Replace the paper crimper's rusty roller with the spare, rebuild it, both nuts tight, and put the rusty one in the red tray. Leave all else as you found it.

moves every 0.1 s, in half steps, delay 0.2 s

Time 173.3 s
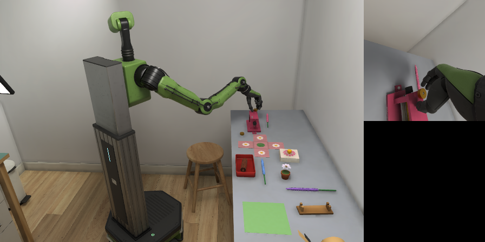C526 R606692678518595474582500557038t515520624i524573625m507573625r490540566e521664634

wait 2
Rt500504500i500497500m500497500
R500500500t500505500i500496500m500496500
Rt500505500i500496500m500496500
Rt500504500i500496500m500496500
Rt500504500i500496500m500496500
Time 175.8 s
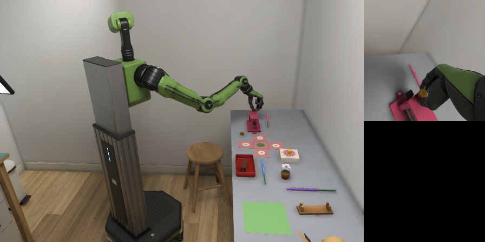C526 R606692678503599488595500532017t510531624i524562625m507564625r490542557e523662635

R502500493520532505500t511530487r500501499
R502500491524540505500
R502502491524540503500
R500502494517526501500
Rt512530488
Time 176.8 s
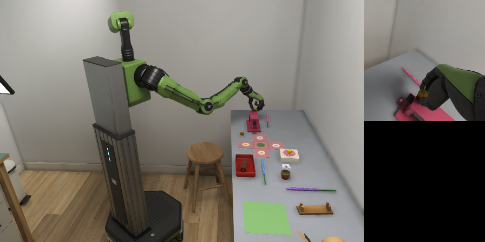C526 R606692678500600508600500502017t511532624i524563625m507564625r490543555e522663632

R497500490532538495500
R497500497522524496500i497483494
R500498500510510497500
Rt515529488i497482493m499488495
hold
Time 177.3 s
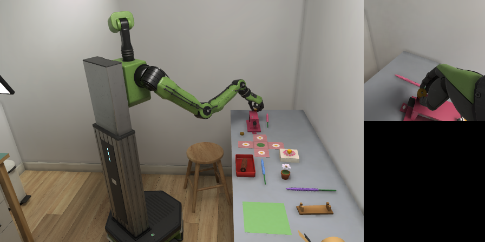C526 R606692676508595529597500475016t511533623i524565626m507562624r490543555e520668627

Rt512522492i498486495m499491496
Rt504508498i499495499m500497499
Rt500499500i500501500m500501500
Rt500498500i499502500m500502500
Rt501497500i499503500m500503500
Rt501496500i500504500m500504500
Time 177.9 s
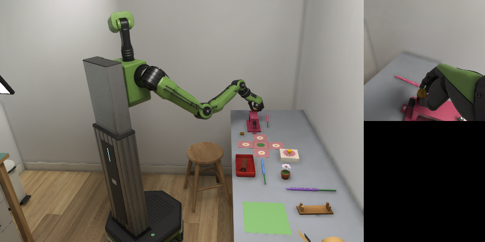C526 R606692677508595529597500474019t510530623i525566626m506563624r490543555e520668627

R501500502500500500500t503490501i500507500m500511501r500498504
Rt504491501r500499505
Rt503494501m500505501r500500506
Rr500499506
Rt501500500
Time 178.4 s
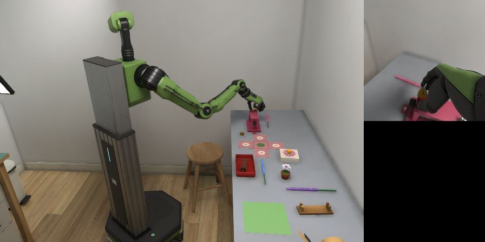C526 R606692677508595529597500474039t514520624i524574626m506574625r490542560e520668627

Rr500498504
hold
Rr500500501
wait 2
R498476499500502500500
R494456493498502501500
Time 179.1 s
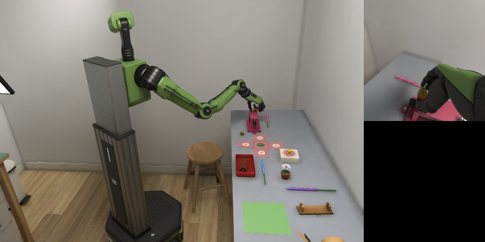C526 R606692677508595529597500474039t515520624i524574626m506573626r490540566e520668627

R481458476494504502500
R462480457490506503500
R446496435485508504500
R436500423481508507500
R430502418479510508500
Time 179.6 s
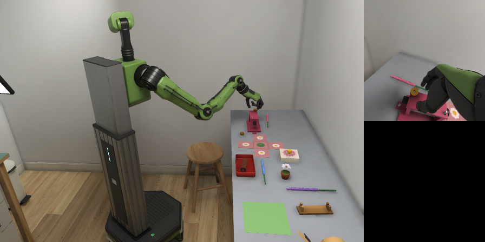C526 R599685668508597523595500470039t515520624i524574626m506573626r490540566e519670621

R434504421479510508500
R440512430481508507500
R449526440483506507500
R461550453485502506500
R470568463489498505500
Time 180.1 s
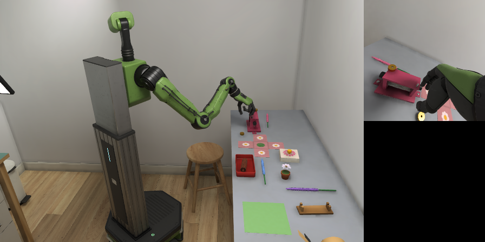C526 R583688649503600507593499463039t515520624i524574626m506573626r490540566e514675606

R475574472493496504500
R481564476495496504500
R490538486
hold
hold
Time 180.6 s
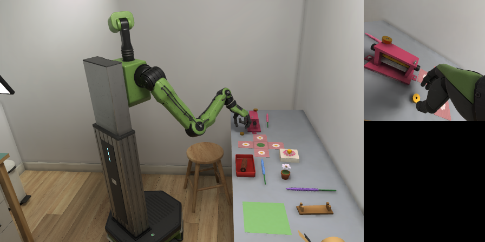C526 R578703641500600500594500465039t515520624i524574626m506573626r490540566e507679597

hold
hold
R500520500500494500500
R502540499500490500500
R504552499500490500500
R504546501500490500500
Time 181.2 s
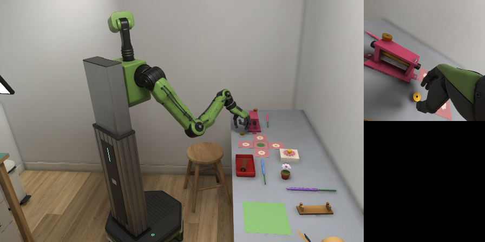C526 R578706641500600500595500467039t515520624i524574626m506573626r490540566e506680596

R502530499
hold
R500502500
hold
Rt500504500i500494500m500495500
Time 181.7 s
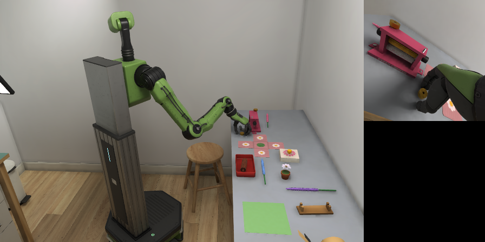C526 R578714641500600500596500473039t515520624i524574626m506573626r490540566e503681596

Rt500511500
R500498500t500510500i500493500m500494500
Rt500504500i500493500m500494500
Ri500498500m500499500
Rt501508497i499495498m500496498r500500499
Rt502520493i498492497m499492496r500500497
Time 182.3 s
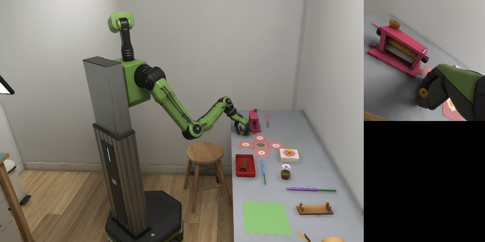C526 R578714641500600500596500473022t515528625i524565626m506566626r490540566e503681596

Rt503527490i498486495m499487495
R500496500i498485495r500500497
R500476500500504500500r500500497
R501454502500508500500t502524491
R506438507500510500500r500500497
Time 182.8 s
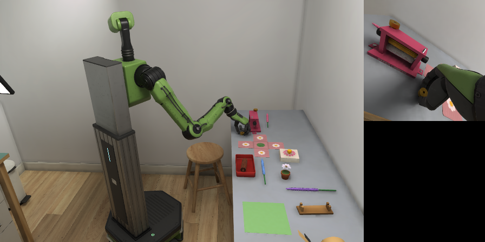C526 R578713641500600500596500472017t515532623i524565625m506564625r490540562e504681596

R512432511500508500500
R521422517t502523492i498487496m500490496r500501497
R529418521
R536422525500496500500t502521492i498488496m500491496r500501498
R541438528500492500500t502519493r500501498
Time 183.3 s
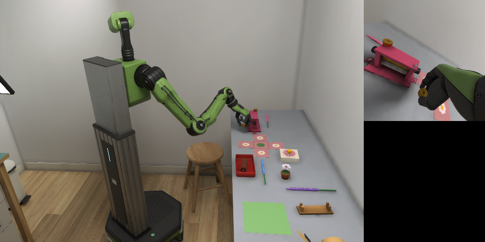C526 R582696644500600500594500466017t515532624i524564625m506564625r490541558e513676603

R547462532500486500500t502518494i498489497m500492497
R550484537500482500500i498490497r500501499
R540506530500484500500
R523516516499490498500t502518494
R510516505
